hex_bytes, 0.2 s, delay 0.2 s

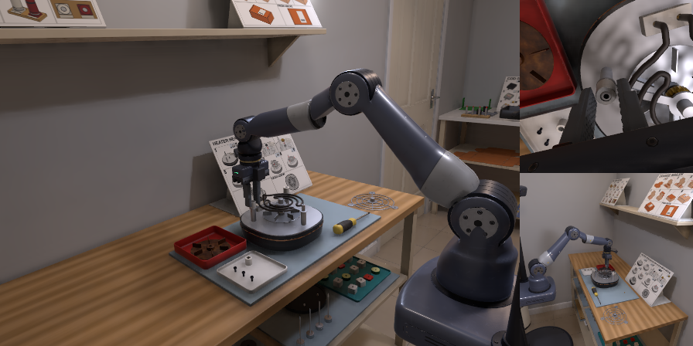R -45 434 1048, -1 100 1, 70 0 71, 25. Base. Camera 571, -2 31 95, 100 5 0

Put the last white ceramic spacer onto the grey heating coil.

8017FA7BF800800800BAD800800800
